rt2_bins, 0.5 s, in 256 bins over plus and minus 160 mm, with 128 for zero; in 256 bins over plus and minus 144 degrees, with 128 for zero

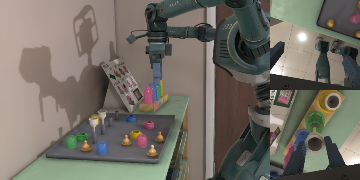R 433 -637 226, 0 0 -100, -83 -56 0, 36. L 367 273 294, 0 0 -100, 0 -100 0, 110. Base. Camera 300 1373 468, 13 -97 -19, -99 -12 -3

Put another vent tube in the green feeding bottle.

0 128 128 72 128 128 128 178 128 128 128 128 128 128 0 128 128 128
